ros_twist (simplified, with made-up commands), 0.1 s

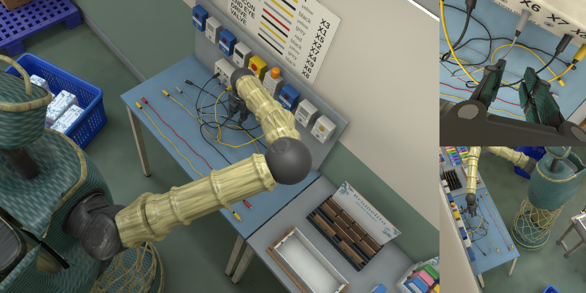R 741 -223 1017, 4 -1 -100, -13 -99 1, 36. Base. Camera -40 -597 2272, 43 24 -87, 58 -81 6

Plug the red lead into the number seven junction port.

twist: {linear: {x: -0.066, y: 0.274, z: -0.001}, angular: {x: 0.01, y: 0.03, z: 0.98}}
gripper: {position: 0.036}
cmd_vel: {linear: {x: 0.000, y: 0.000}, angular: {z: 0.00}}
